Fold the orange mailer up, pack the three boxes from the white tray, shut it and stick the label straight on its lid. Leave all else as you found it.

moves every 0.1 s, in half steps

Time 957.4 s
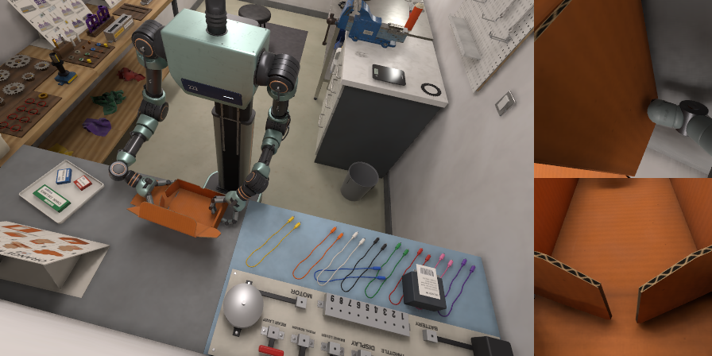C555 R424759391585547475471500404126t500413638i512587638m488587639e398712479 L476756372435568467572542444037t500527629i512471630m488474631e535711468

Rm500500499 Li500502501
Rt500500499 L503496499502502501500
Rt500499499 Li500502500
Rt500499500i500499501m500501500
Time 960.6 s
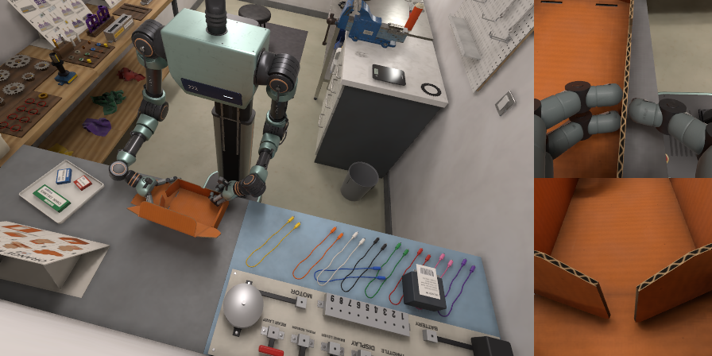C555 R424759391585547474471500404126t500398626i512602629m488603629e398712479 L469752396428567518528504596003t500512630i512492631m488492631e532712462

Lt500496500i500505500m500504500
L502502501t500500499i500501500m500501500
R498494503 Lt500496497i500503498m500503498
R489486505500504500500 L502502501t500491494i500507495m500507495
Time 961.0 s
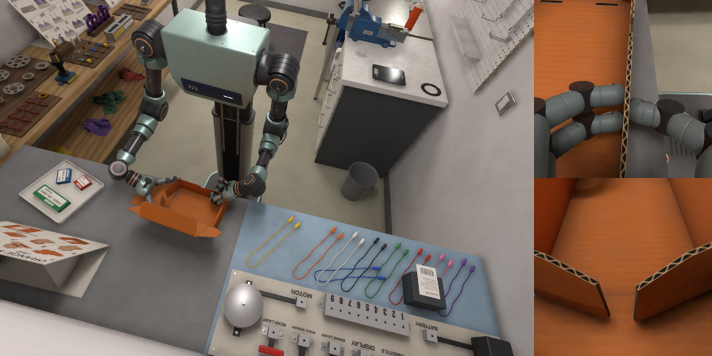C555 R423759391584547474471500404126t500398626i512602629m488603629e398712479 L469753396428567518528504596000t500511629i512494631m488494631e532712462

R473472508 Lt500487491i500510493m500511493
R447454517500504500500
R431444523 Lt500488492i500511494m500511494
R430446524
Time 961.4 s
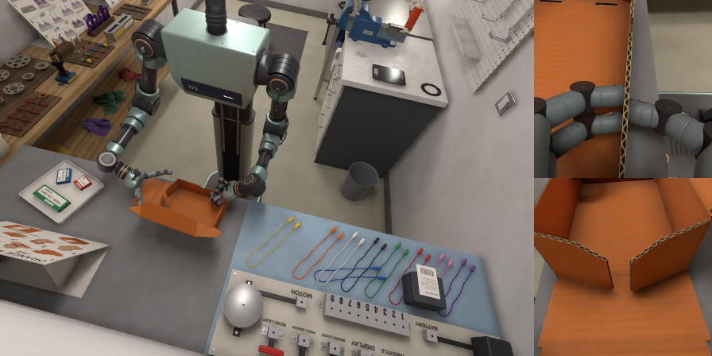C555 R412750394584547472468500405126t500398626i512602629m488603629e389710484 L469753396428567518528504596000t500510629i512495630m488495630e532712462

R439452521
R445456520
R454464517 L502500501
R474478509
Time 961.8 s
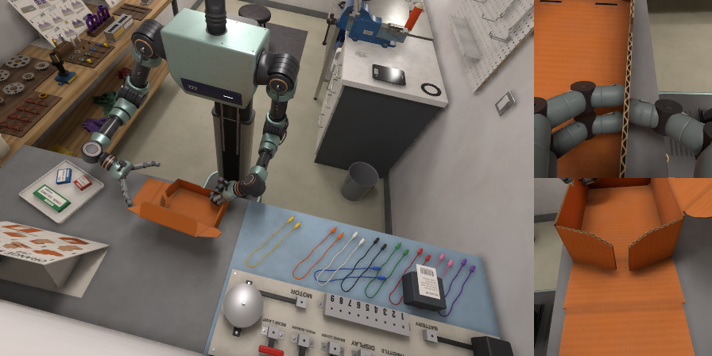C555 R402742398584547472468500405126t500398626i512602629m488603629e376704489 L469753396428567518528504596000t500510629i512495630m488495630e532712462

hold
hold
hold
hold
hold
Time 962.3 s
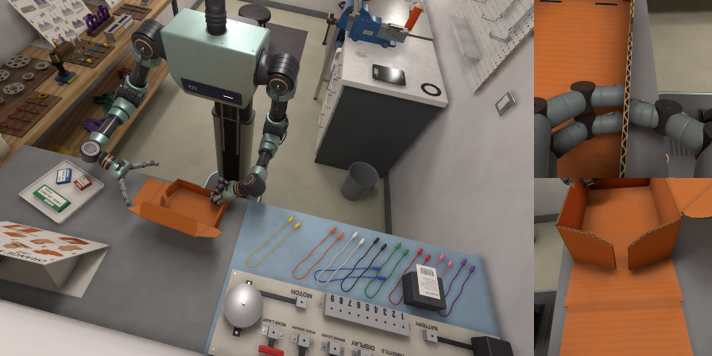C555 R401742398584547472468500405126t500398626i512602629m488603629e375703489 L469753396428567518528504596000t500510629i512495630m488495630e532712462

R501498506
hold
R499498504
hold
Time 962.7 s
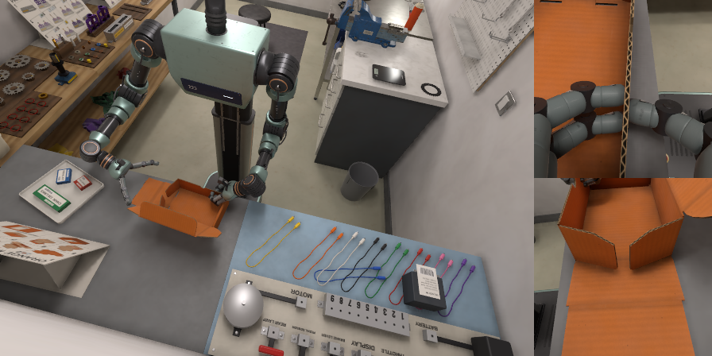C555 R401742398584547472468500405126t500398626i512602629m488603629e375703490 L469753396428567518528504596000t500510629i512495630m488495630e532712462

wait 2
Rt500501501i500499501m500498501
Rt500507506i500492506m500492506
Rt500516514i500482513m500482513
Rt500523517i500475516m500476515
Rt500521514i500478513m500478513
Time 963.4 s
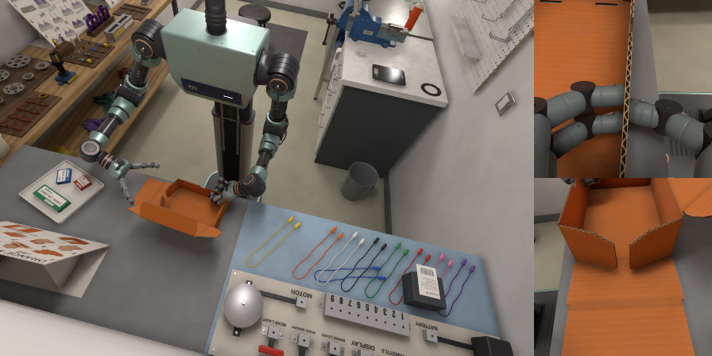C555 R401742398584547472468500405126t500411637i512588639m488588639e375703490 L469753396428567518528504596000t500510629i512495630m488495630e532712462

hold
hold
hold
Rt500501501
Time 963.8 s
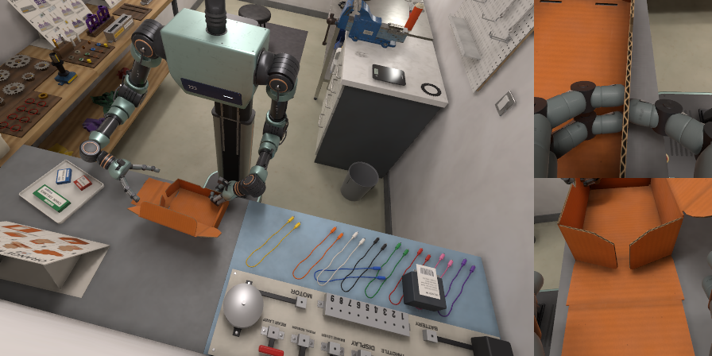C555 R401742398584547472468500405126t500424645i512575646m488575646e375703490 L469753396428567518528504596000t500510629i512495630m488495630e532712462

R504500501499500502500t500509500i500491500m500491500 L499500502500498500500
R507502500501498506500t500512500i500488500m500488500 L495500504500496500500
R511504498503498507500t500511500i500488500m500489500 L491500506
R509506497503498507500t500509500i500489500m500490500 L488500506500496500500
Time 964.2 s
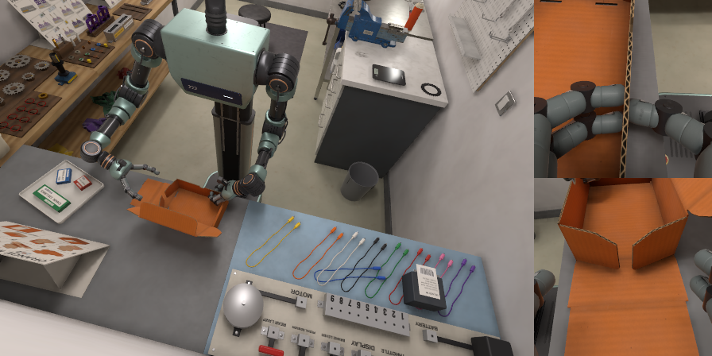C555 R402742398583549473469500405110t500436646i512563647m488563647e376704489 L468753397428567517526504596000t500510629i512495630m488495630e531712463

R509506497502500508500t500507500i500489500m500489500 L488500506500494500500
R509506497502500508500t500506500i500489500m500489500 L489500505
R511506498502498508500t500506500i500489500m500489500 L492500504499496502500
R511506498503498507500t500506500i500489498m500489499
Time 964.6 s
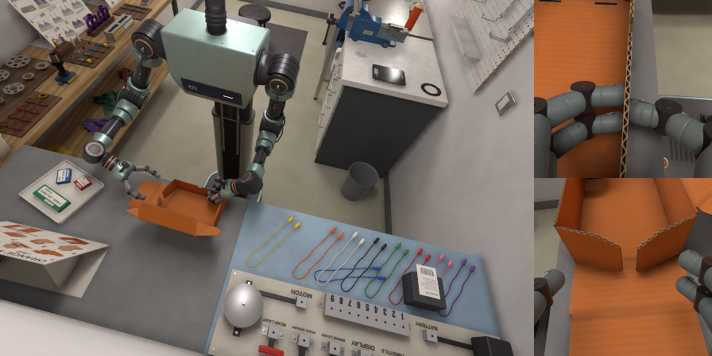C555 R403744397580553474469500405093t500443646i512552647m488553647e378705488 L466753397427567515524504597000t500510629i512495630m488495630e528712465

R511506498503498507500t500507500i500489494m500489495
R509506497502500508500t500508500i500488489m500488490 L501500503
R509506497502498508500t500509499i500487486m500487485
R509506497503498507500t500509495i500489489m500489488
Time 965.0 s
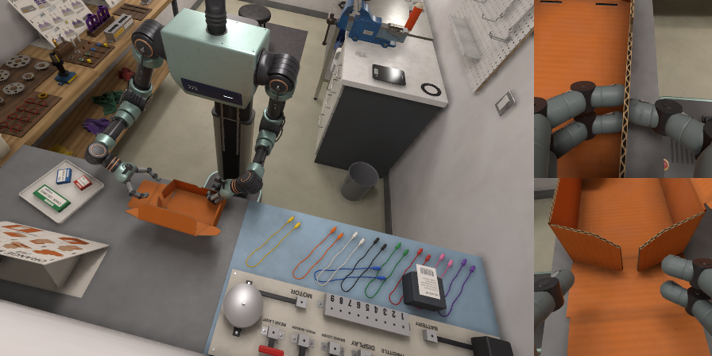C555 R405746396578558476470500404070t500451646i512537639m488538640e381706487 L465753397427567514523504597000t500510629i512495630m488495630e528712466

R509506497503498507500t500509492i500497494m500497494
R509506497502500508500t500509489i500498498m500497498
R511506498500500507500t500512487i500498499m500498499
R511508498502500508500t500510493i500498499m500501499
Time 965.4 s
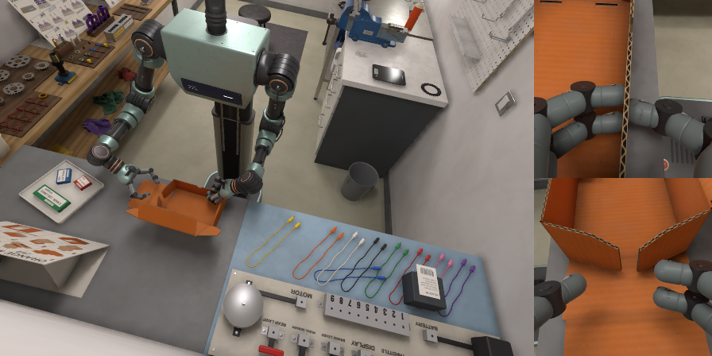C555 R407748395575562477471500404050t500463637i512530631m488530631e384708485 L465753397427567514523504597000t500510629i512495630m488495630e528712466

R511506498503498507500t500504501i500493498m500496498
R511504495503498507500t500497502i500499500m500499500
R509506497502498508500t500499498
R509506497502498508500t500501496
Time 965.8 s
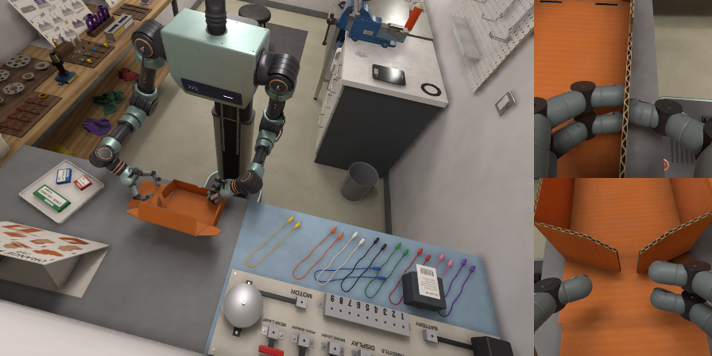C555 R409750394572567480473500404043t500468633i512527630m488528630e387709483 L465753397427567514523504597000t500510629i512495630m488495630e528712466

R511506498502498508500t500503496
R511506498503500507500t500503499i500497499m500496499
R508504498501500506500t500501499i500501500m500499500
R504502501t500501500m500501500
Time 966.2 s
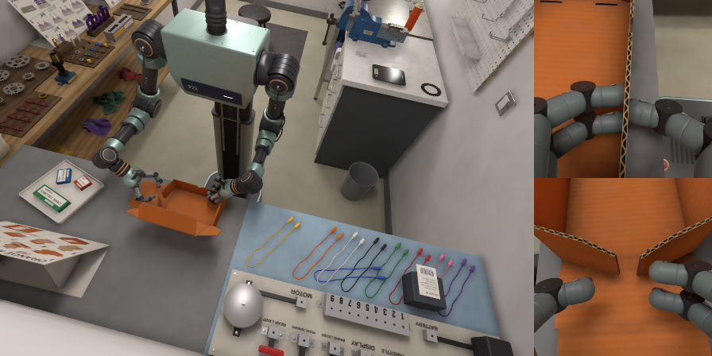C555 R411751394568570481473500404038t500471629i512526630m488526630e391710482 L465753397427567514523504597000t500510629i512495630m488495630e528712466

Rm500502500
hold
hold
Rt500505500i500495500m500495500
Rt500506500
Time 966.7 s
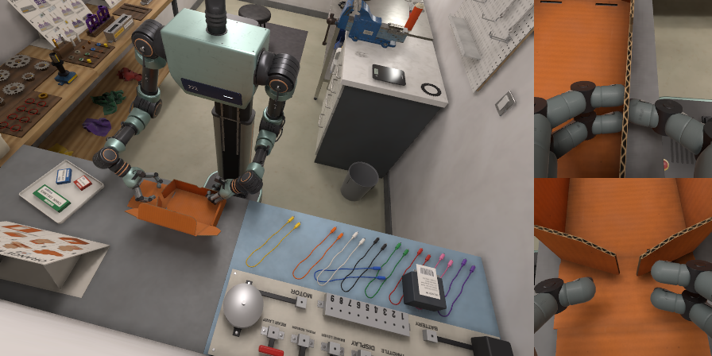C555 R411751394568571481473500404039t500472629i512528630m488528630e391710482 L465753397427567514523504597000t500510629i512495630m488495630e528712466

Rt500505500 Lt500488493i500511492m500511492
Rt500503500i500495500m500495500
hold
Rt500502500
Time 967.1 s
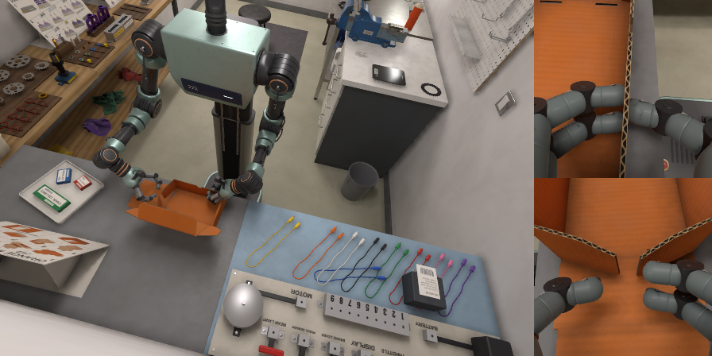C555 R411751394568571481473500404028t500477630i512522630m488522630e391710482 L465753397427567514523504597000t500510629i512495630m488495630e528712466

Rt500499500i500499500m500499500
Rt500504498i500496499m500496499
Rt500500499i500499500m500499500
Rt500505498i500496499m500495499
Rt500500501i500502501m500501501
hold
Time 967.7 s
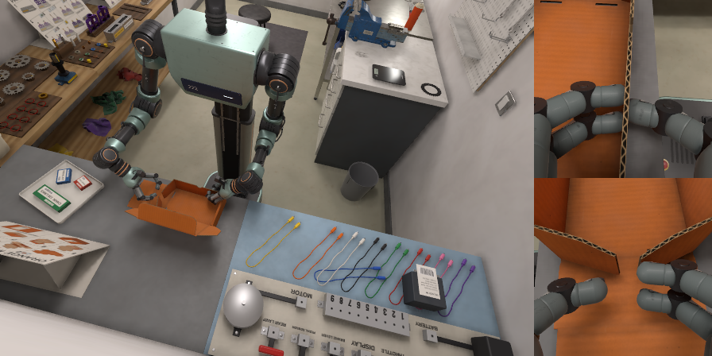C555 R411751394568571481473500404021t500480628i512518630m488518630e391710482 L465753397427567514523504597000t500510629i512495630m488495630e528712466

R509504497m500503501
R526516491500498500500i500501500
R543524486
R557524484
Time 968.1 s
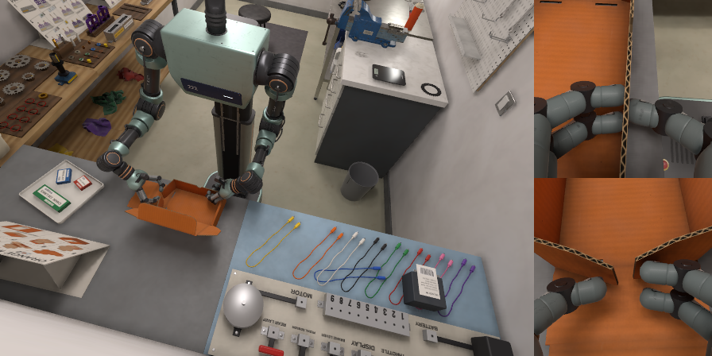C555 R414754392568571481474500403024t500479629i512520630m488520631e396712479 L465753397427567514523504597000t500510629i512495630m488495630e528712466

R563518485
R563510485
R566504485t500499500
R576500482
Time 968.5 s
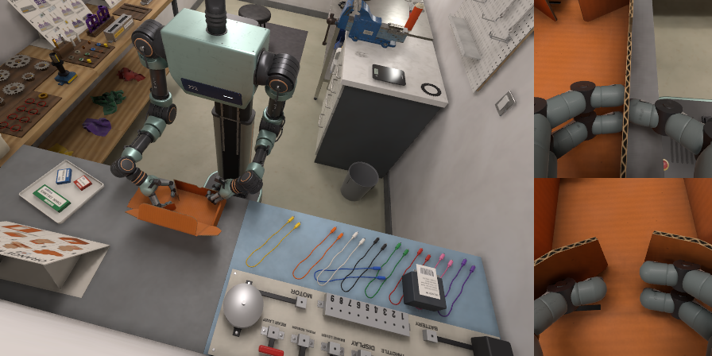C555 R428757388568571482474500403024t500479629i512520630m488520631e409714476 L465753397427567514523504597000t500510629i512495630m488495630e528712466

R546498490
R488496506i500501501
R436494519
R415488524
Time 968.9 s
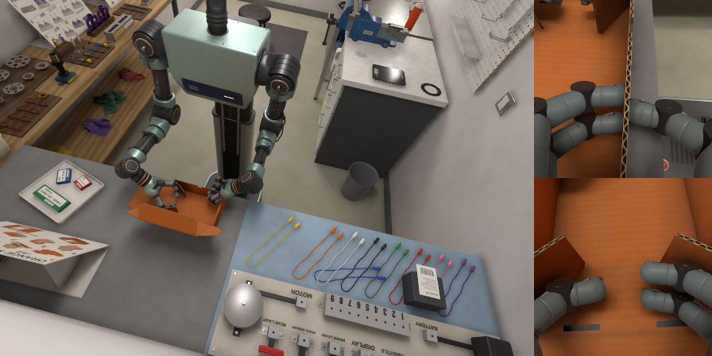C555 R428757388568571482474500403024t500479629i512520631m488520631e409714476 L465753397427566514523504597000t500510629i512495630m488495630e528712466

R410482525495488507500t500497500i500503500m500503500
R409478527487466515500
R410476525480448522500
R414478523479444527500
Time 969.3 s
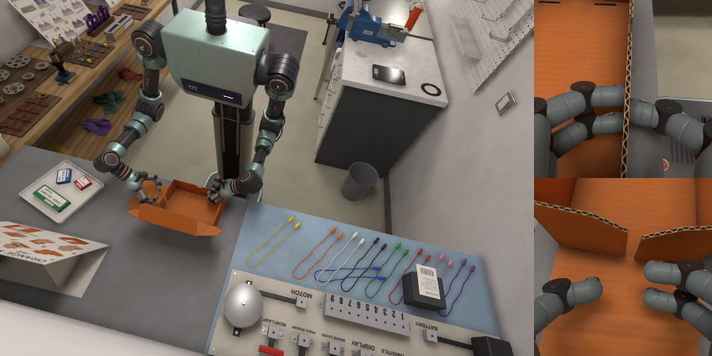C555 R409753394564576489495490401029t500476629i512523631m488523631e393711476 L465753397427567514523504597000t500510629i512495630m488495630e528712466

R426484519478444529500
R443490516478442529500
R462498513479442527500
R473504508479442527500
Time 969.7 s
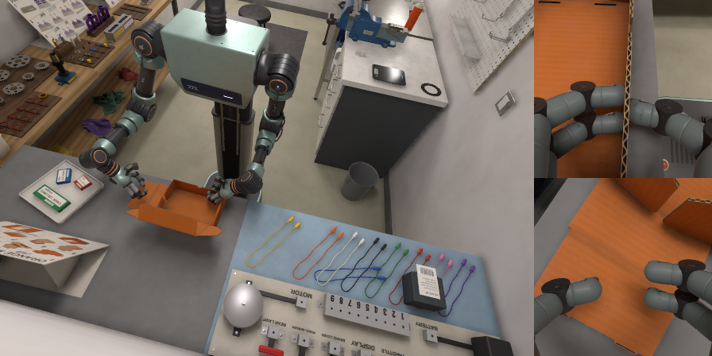C555 R396752397551586500537478410030t500476629i512523631m488523631e387709473 L465753397427567514523504597000t500510629i512495630m488495630e528712466

R478506507476442527500
R479506505476442527500
R480508508478444529500
R480508508478442529500
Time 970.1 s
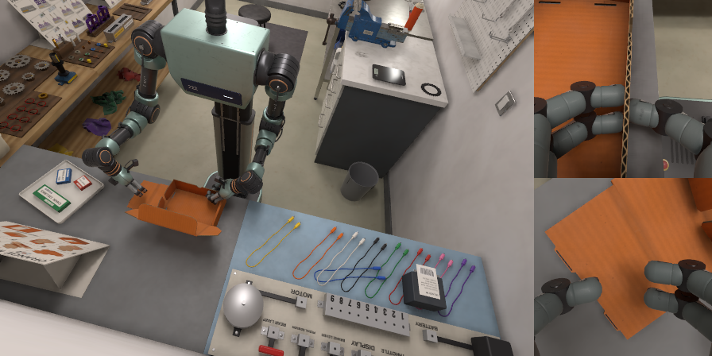C555 R391754398532595502573476436030t500476629i512523631m488523631e391710473 L465753397427567514523504597000t500510629i512495630m488495630e528712466

R480508508479442527500
R480508508477442526500
R483506508482454522500
R492502504491476513500
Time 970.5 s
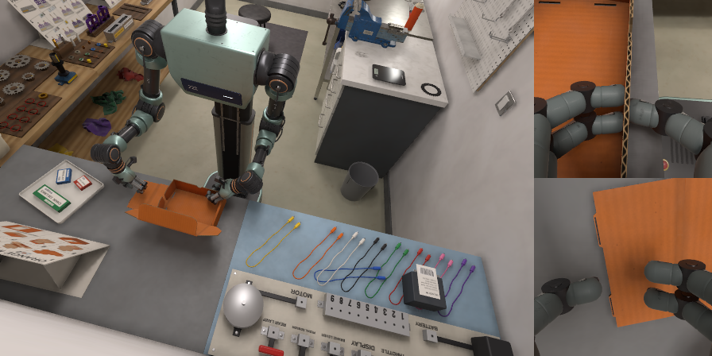C555 R386756400515599497595485472030t500476629i512523631m488523631e395712477 L465753397427567514523504597000t500510629i512495630m488495630e528712466

hold
hold
hold
R501520498
